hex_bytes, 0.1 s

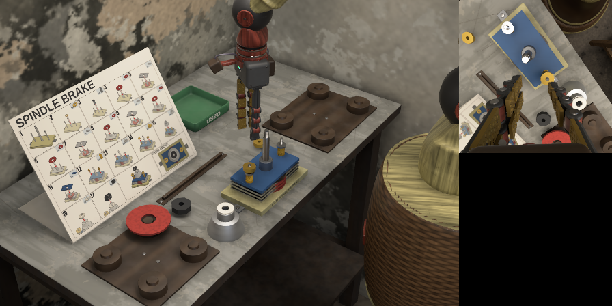R 41 879 1327, 0 100 0, 29 0 -96, 40. Base. Camera 1072, 0 58 81, 100 1 0

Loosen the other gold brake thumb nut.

7DD861867809801859B30800800800
